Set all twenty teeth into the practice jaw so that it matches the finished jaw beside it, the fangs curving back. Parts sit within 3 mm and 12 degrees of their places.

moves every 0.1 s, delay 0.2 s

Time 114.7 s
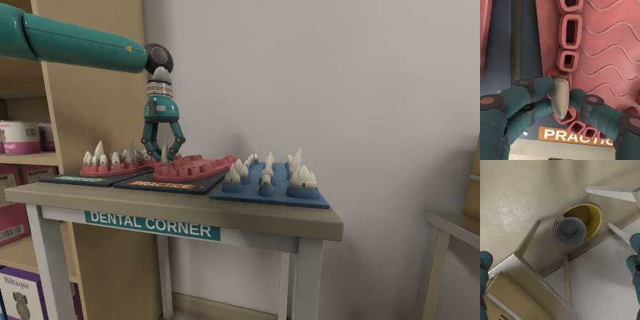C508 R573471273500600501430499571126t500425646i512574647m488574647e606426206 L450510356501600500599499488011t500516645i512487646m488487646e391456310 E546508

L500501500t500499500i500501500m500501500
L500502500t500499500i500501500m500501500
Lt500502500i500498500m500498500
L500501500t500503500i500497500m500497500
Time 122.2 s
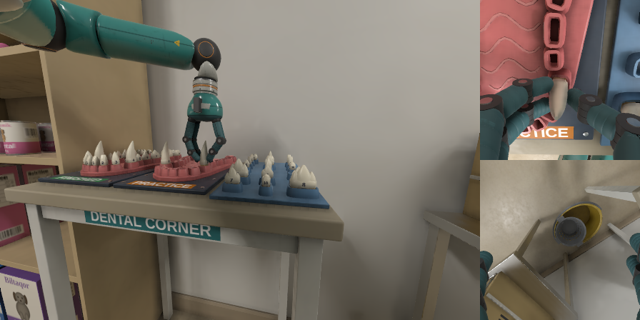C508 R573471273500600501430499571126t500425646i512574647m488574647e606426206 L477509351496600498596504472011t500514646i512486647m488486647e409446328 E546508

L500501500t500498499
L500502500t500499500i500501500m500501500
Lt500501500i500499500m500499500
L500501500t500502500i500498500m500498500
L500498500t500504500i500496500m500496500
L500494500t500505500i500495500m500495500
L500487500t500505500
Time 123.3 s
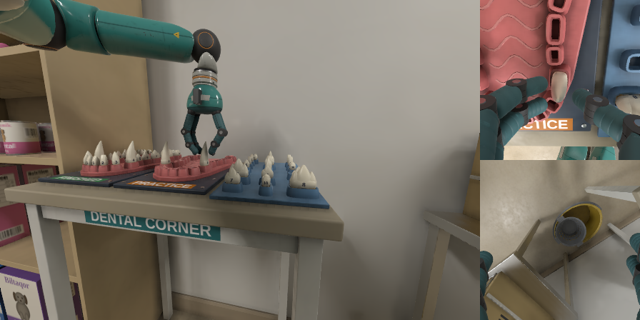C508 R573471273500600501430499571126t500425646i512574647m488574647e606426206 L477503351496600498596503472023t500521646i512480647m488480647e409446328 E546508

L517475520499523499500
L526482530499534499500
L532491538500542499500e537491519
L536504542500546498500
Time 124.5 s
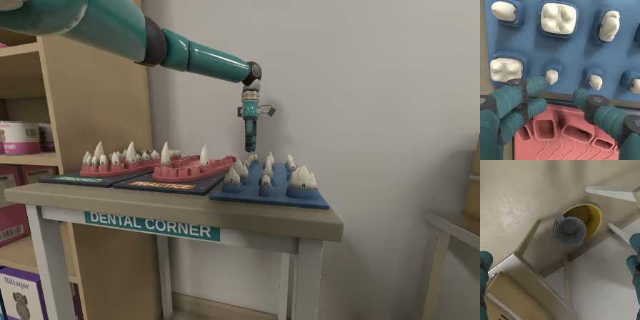C508 R573471273500600501430499571126t500425646i512574647m488574647e605426206 L508506387499600499487499401024t500521646i512480647m488480647e448446344 E546508

hold
L500500500
hold
Lt500495500i500504500m500505500
L501504500i500505500
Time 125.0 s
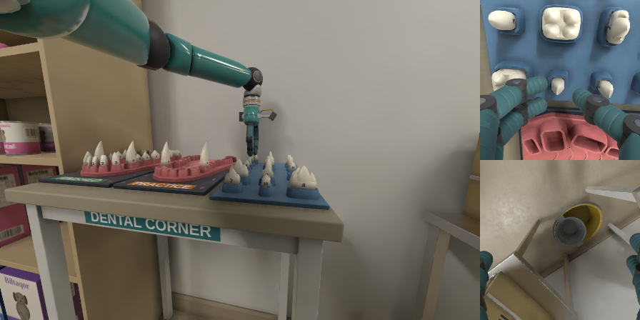C508 R573471273500600501430499571126t500425646i512574647m488574647e606426206 L510509389500600500480500402024t500521646i512480647m488480647e449448345 E546508

L501509499t500495500i500505500m500506500
L500511499t500494500i500505500m500506500
L500510500t500495500i500505500m500506500
L500507500t500495500i500505500m500506500
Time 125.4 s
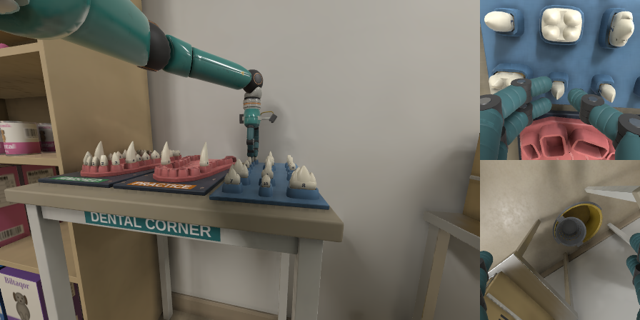C508 R573471273500600501430499571126t500425646i512574647m488574647e606426206 L510512388500600500480500402014t500516646i512485647m488485647e449449345 E546508

Lt500495500i500505500m500506500
L500501500t500499500i500505500m500506500
Li500506499m500506499
Lt500497499i500502499m500503499
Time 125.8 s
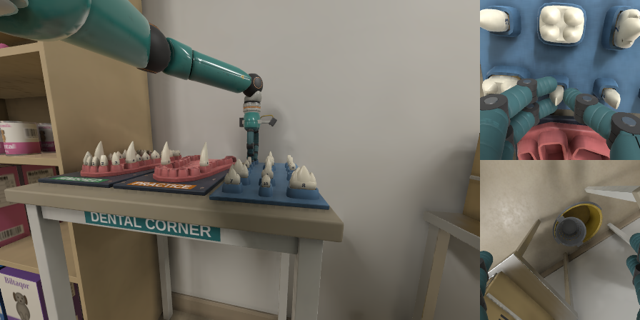C508 R573471273500600501430499571126t500425646i512574647m488574647e606426206 L510514388500600500480500402004t500511646i512489647m488491647e449450345 E546508

Lt500494498i500503498m500504498
L500497500
L500491500
L500481499500499500500
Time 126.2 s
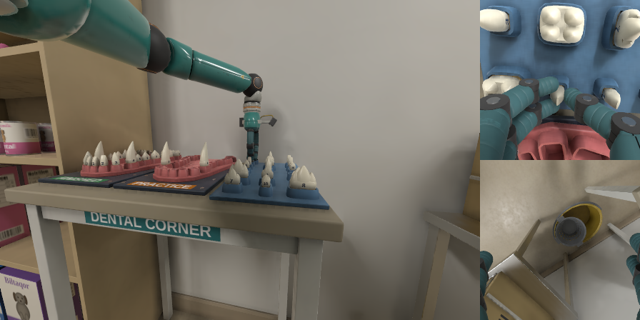C508 R573471273500600501430499571126t500425646i512574647m488574647e606426206 L510514389500600500480500402003t500511646i512491647m488493647e449450345 E546508

L497472498500496500500
L492464493500487500500
L486459487500476500500
L479463480500465500500
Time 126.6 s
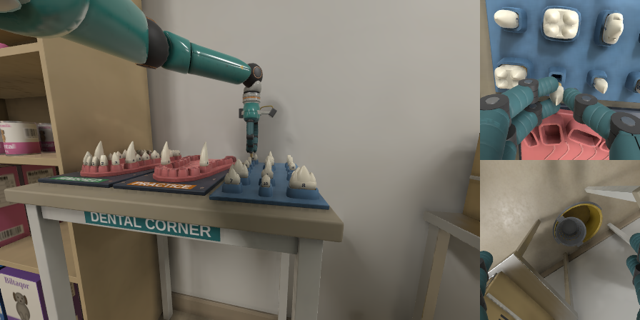C508 R573471273500600501430499571126t500425646i512574647m488574647e606426206 L509507388500600500483500402002t500511646i512490647m488493647e449447345 E546508

L473472475500456500500
L471483474499452500500
L472491474499452500500
L471496473499451501500
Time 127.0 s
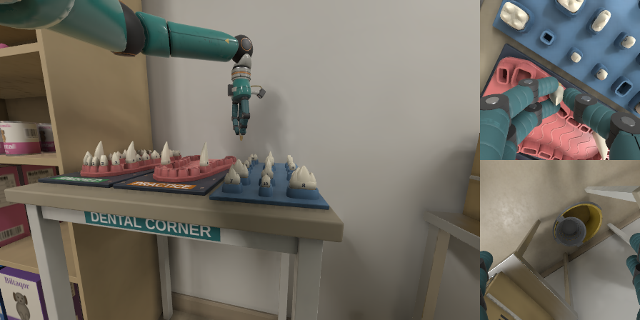C508 R573471273500600501430499571126t500425646i512574647m488574647e606426206 L501491380500600501531501405002t500511646i512490647m488493647e437443341 E546508

L471498473499451501500
L471499473499451500500
L471500473499451500500
L471500473499450500500
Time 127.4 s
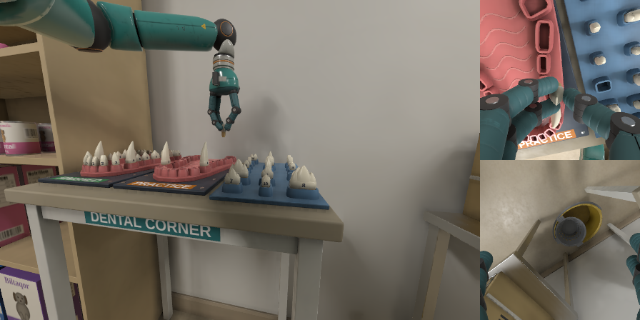C508 R573471273500600501430499571126t500425646i512574647m488574647e606426206 L487489367500600501590501457002t500511646i512490647m488493647e423443336 E546508

L471501474499451500500e471510482
L471504474499451500500
L472509473499451500500
L471518474499451501500
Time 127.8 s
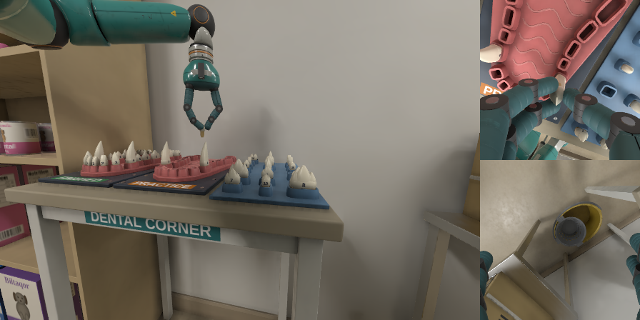C508 R573471273499600501430499571126t500425646i512574647m488574647e606426206 L474489355500600500596500529002t500511646i512490647m488493647e409446328 E546508

L472525475499453501500e471513472
L477527479500461500500e476513474
L483525483500470500500e482509478
L489519490499482500500
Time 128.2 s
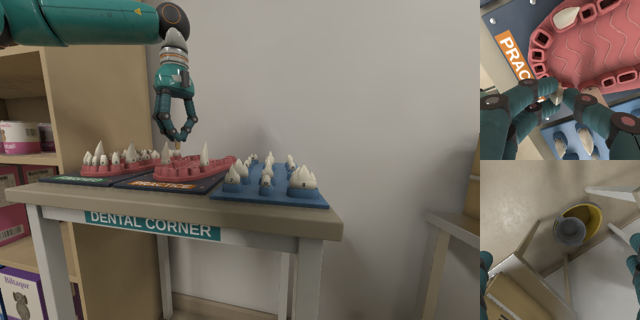C508 R573471273500600501430499571126t500425646i512574647m488574647e606426206 L462498344500600500555500584002t500511646i512490647m488493647e396451316 E546508

L495512496499492500500
L499506499500497500500
hold
hold
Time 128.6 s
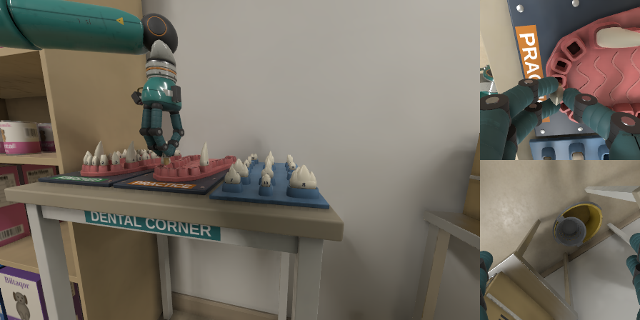C508 R573471273500600501430499571126t500425646i512574647m488574647e606426206 L458505340500600500534500594002t500511646i512490647m488493647e391454310 E546508

hold
L500501501
L501503502501501500500
L501505501
L500507500501500500500
L499509500
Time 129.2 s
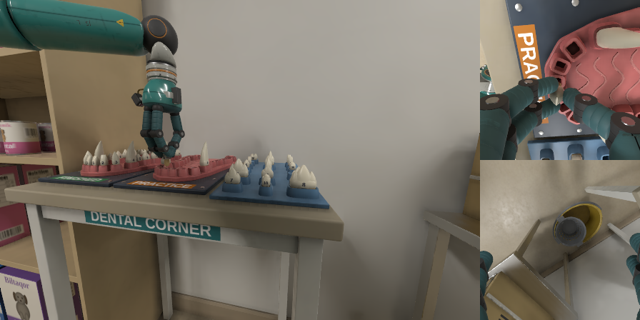C508 R573471273500600501430499571126t500425646i512574647m488574647e606426206 L458506341500600500534500594002t500511646i512490647m488493647e391454309 E546508

L499509500
L500507500
L501505500
L500503500
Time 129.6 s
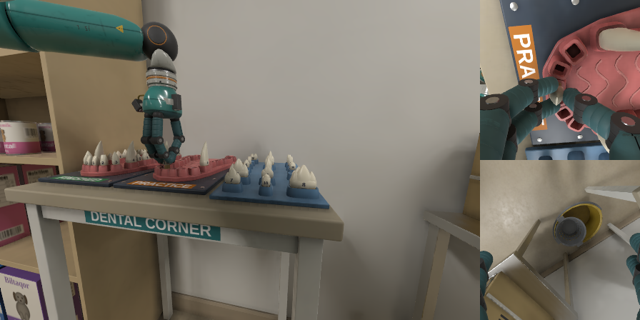C508 R573471273500600501430499571126t500425646i512574647m488574647e606426206 L458509341500600501534499594002t500511646i512490647m488493647e390453309 E546508

hold
hold
hold
L500501500t500497498i500502499m500501499
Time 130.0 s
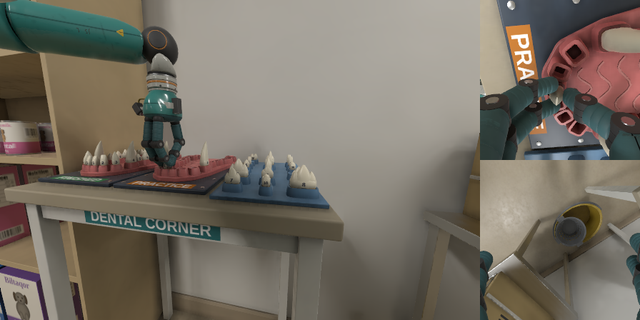C508 R573471273500600501430499571126t500425646i512574647m488574647e606426206 L458511341500600501534499594002t500511646i512490647m488493647e390453309 E546508

Lt500502499i500497500m500496500
L500501500t500508500i500492500m500489500
Lt500510500i500491500m500488500
L500498500i500491500m500488500
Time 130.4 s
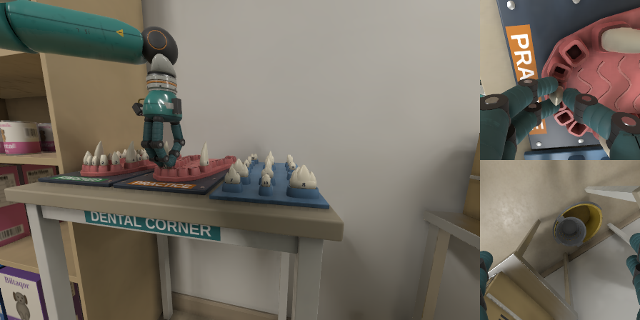C508 R573471273500600501430499571126t500425646i512574647m488574647e606426206 L458511341500600501534499594003t500511646i512489647m488492647e390453309 E546508

L500493500i500495500
L501486500i500498500m500498500
L501480501e502503504
L505473504500499500500e506500509
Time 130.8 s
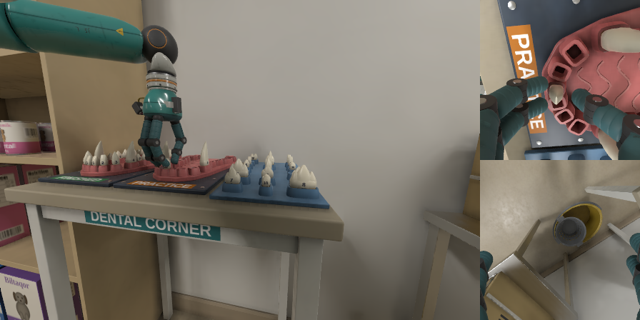C508 R573471273500600501430499571126t500425646i512574647m488574647e606426206 L458510341500600501534499594023t500520646i512480647m488480647e390453309 E546508

L512469509500497500500e511495516
L523470516499493500500e522489527
L534473525499490500500e532485535
L542481531499488500500
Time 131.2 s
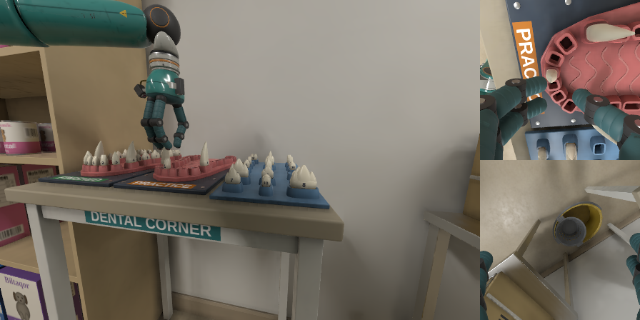C508 R573471273500600501430499571126t500425646i512574647m488574647e606426206 L460500342500600501533499595024t500521646i512480647m488480647e393453313 E546508

L547490535500486500500
L549503536500486500500
L550514537500486500500
L548526536500486500500
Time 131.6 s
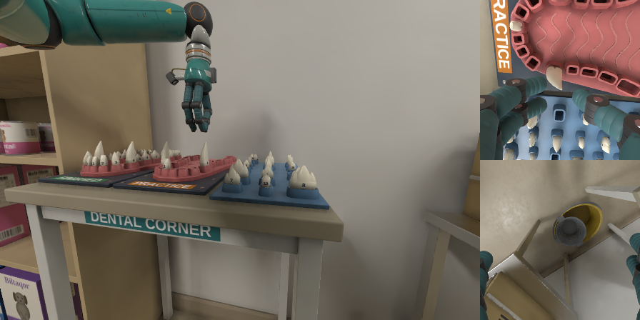C508 R573471273500600501430499571126t500425646i512574647m488574647e606426206 L478490355500600500515500599024t500521646i512480647m488480647e410446328 E546508

L546533534500486500500
L537533528501488500500e540504516
L527529521501492499500e530503510
L515520513501496499500
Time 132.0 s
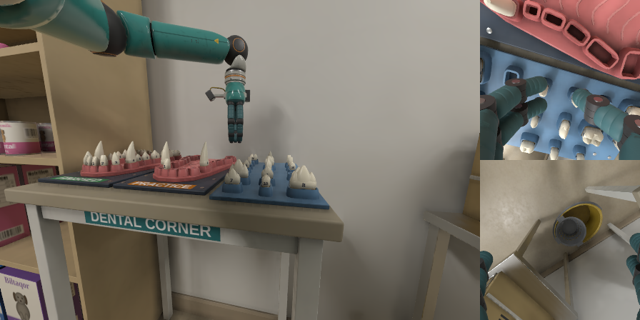C508 R573471273500600501430499571126t500425646i512574647m488574647e606426206 L499499370499600499494501600024t500521646i512480647m488480647e432444340 E546508

L506512506501498499500
L501506502
hold
hold
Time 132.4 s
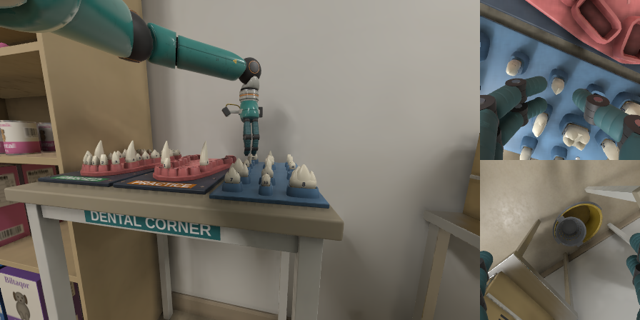C508 R573471273500600501430499571126t500425646i512574647m488574647e606426206 L507507377500600499486501599024t500521646i512480647m488480647e441445343 E546508

hold
L500504500t500495500i500505500m500505500
L500509500
L500512500t500495500i500505500m500505500
L500511500t500495500i500505500m500505500
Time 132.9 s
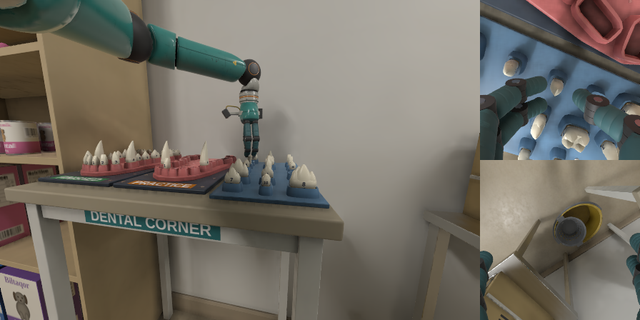C508 R573471273500600501430499571126t500425646i512574647m488574647e606426206 L507509377501600500485500599024t500521646i512480647m488480647e441445343 E546508

L500507500t500495500i500505500m500505500
L500503500t500495500i500505500m500505500
L500501500t500495500i500505500m500505500
Lt500499500i500506500m500505500
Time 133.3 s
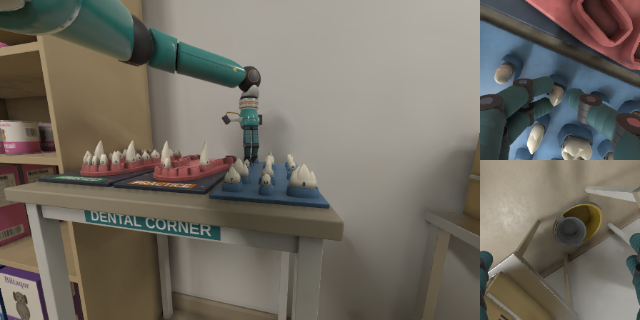C508 R573471273500600501430499571126t500425646i512574647m488574647e606426206 L507513377500600500485500599010t500513646i512487647m488487647e441447343 E546508

Lt500497499i500502499m500502499
Lt500497498i500502498m500502498
L500501500t500496498
L500500500
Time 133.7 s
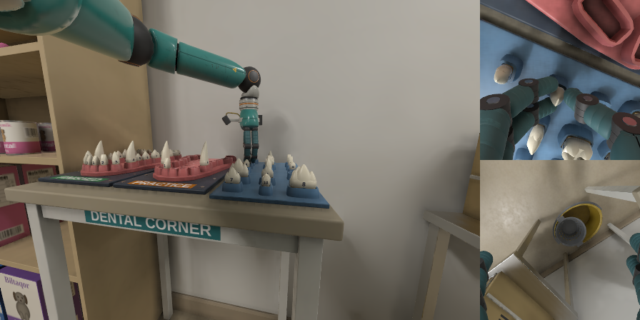C508 R573471273500600501430499571126t500425646i512574647m488574647e606426206 L507514377501600500485500599005t500512646i512490647m488490647e441447343 E546508

L500496500
L500491500
L500482500
L500473500
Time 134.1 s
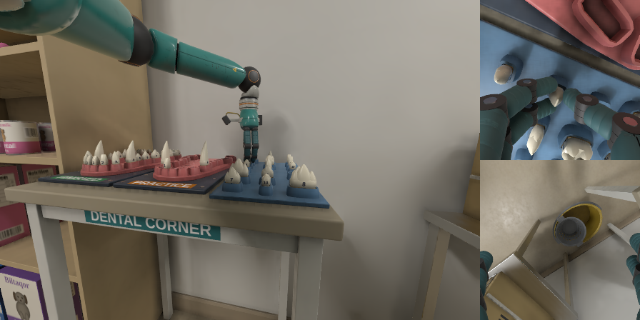C508 R573471273500600501430499571126t500425646i512574647m488574647e606426206 L507513377500600500485500599005t500511645i512489646m488490646e441447343 E546508

L496464496
L490459492500499501500
L479460484500498501500
L470465475500497500500
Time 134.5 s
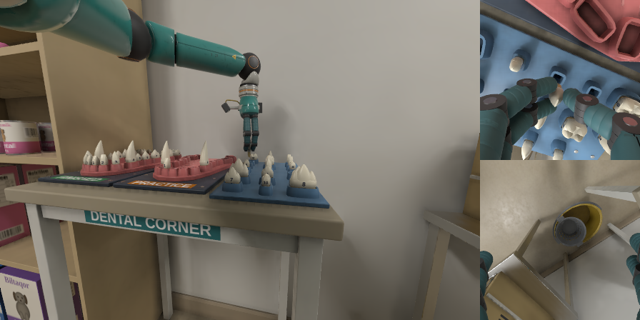C508 R573471273500600501430499571126t500425646i512574647m488574647e606426206 L506502376501600500485500599005t500511645i512489646m488490646e440444342 E546508

L461473468500497500500
L455482463499496500500
L453492461499496500500
L453501462499496501500
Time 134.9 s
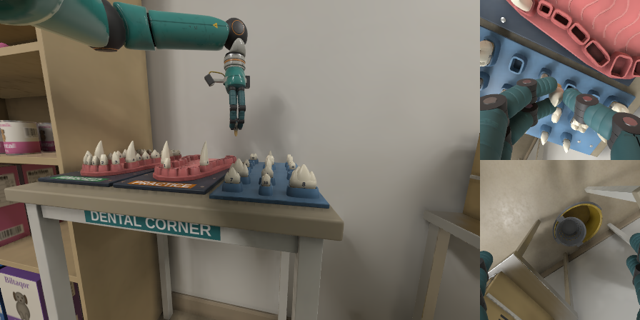C508 R573471273500600501430499571126t500425646i512574647m488574647e606426206 L496488368500600500482500598005t500511645i512489646m488490646e426442337 E546508

L454509463499496501500
L457517465499496500500e458520468
L465526471499497500500e466519470
L475532479499498500500e475514474
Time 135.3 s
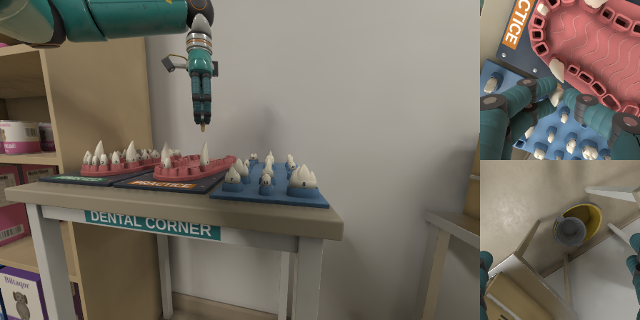C508 R573471273499600501430499571126t500425646i512574647m488574647e606426206 L474487350500600500476500597005t500511645i512489646m488490646e406446325 E546508

L485532488499498501500e484508482
L494527495
L499519499
L500511500
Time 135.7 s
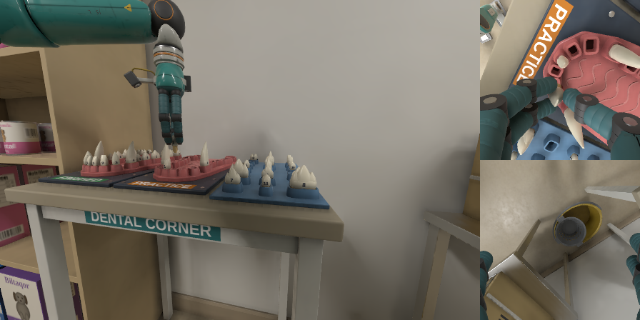C508 R573471273500600501430499571126t500425646i512574647m488574647e606426206 L462499340500600500472500596005t500511645i512489646m488490646e394453314 E546508

L500505500
hold
hold
hold
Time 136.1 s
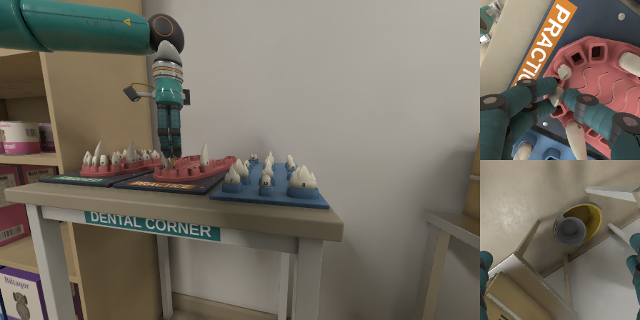C508 R573471273500600501430499571126t500425646i512574647m488574647e606426206 L462505340500600499472501596005t500511645i512489646m488490646e393453313 E546508

L500501500502501500500
L500502499504501500500
L500505499
L500507500
L500509500
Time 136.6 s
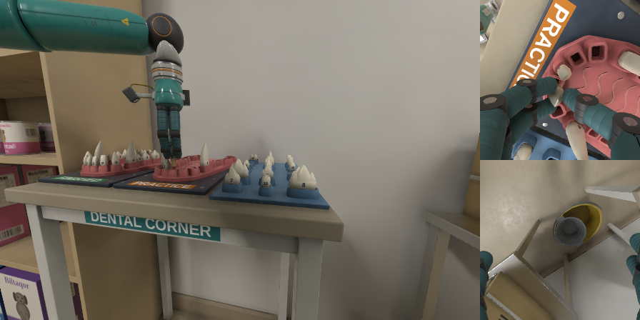C508 R573471273500600501430499571126t500425646i512574647m488574647e606426206 L462506340500600501472499596005t500511645i512489646m488490646e392454312 E546508

L499509500
L500508500
L500505500
L500503500
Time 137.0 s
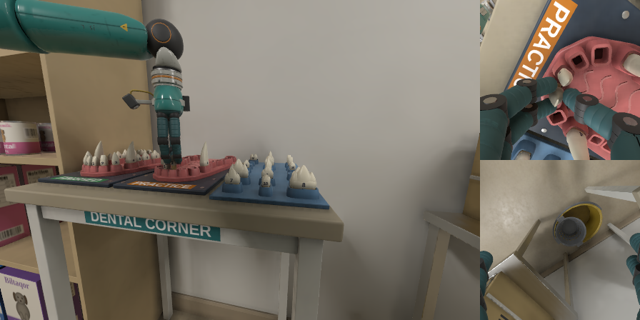C508 R573471273500600501430499571126t500425646i512574647m488574647e606426206 L462509340500600503472497596004t500511645i512489646m488490646e392453311 E546508

hold
hold
hold
Lt500498499i500501500m500501500
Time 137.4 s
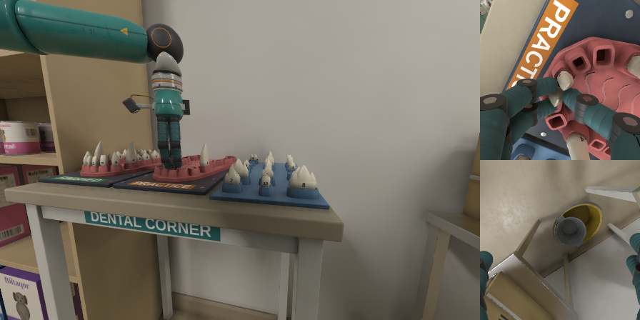C508 R573471273500600501430499571126t500425646i512574647m488574647e606426206 L462511340500600503472497596004t500511645i512489646m488490646e392453311 E546508

L500501500t500503500i500497500m500496500
Lt500509500i500492500m500491500
Lt500511500i500490500m500490500
L500497500i500491500m500491500
L500493500i500495500m500495500
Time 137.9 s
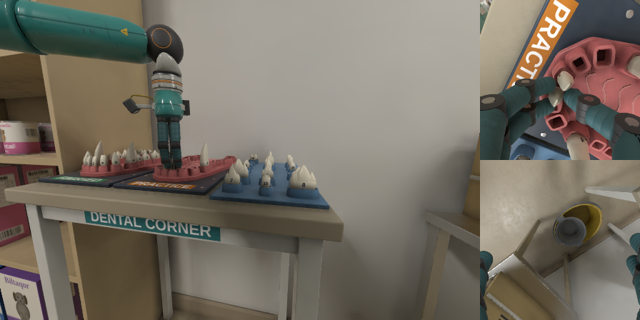C508 R573471273500600501430499571126t500425646i512574647m488574647e606426206 L462511340500600503472497596010t500514645i512487646m488487646e392453311 E546508

L501487500500502500500m500498500
L503481501500504500500e502502504
L509474505500512500500e509500512
L516469509500522501500e516495520
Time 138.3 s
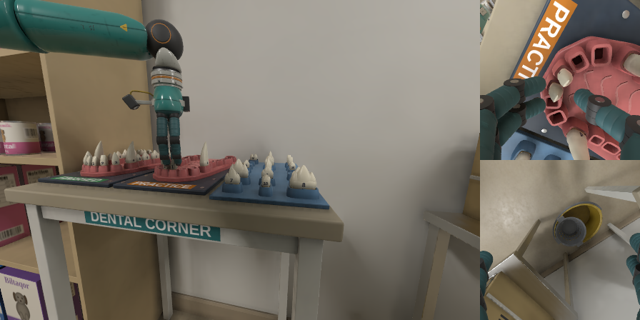C508 R573471273500600501430499571126t500425646i512574647m488574647e606426206 L462508340500600503474497596027t500522645i512479646m488479646e392453311 E546508

L525469513500533502500i500501500e524489527
L531472517499542501500
L534479518499546501500
L534485518500547501500
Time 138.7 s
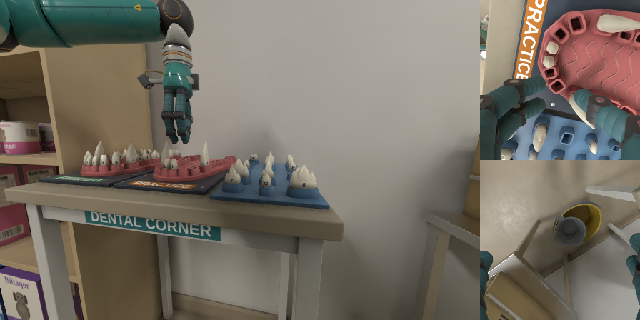C508 R573471273500600501430499571126t500425646i512574647m488574647e606426206 L468496343500600503505497600027t500522645i512478646m488479646e399451319 E546508

L534492518500547501500
L534496519500548501500
L534499519500548501500
L534500518500548500500
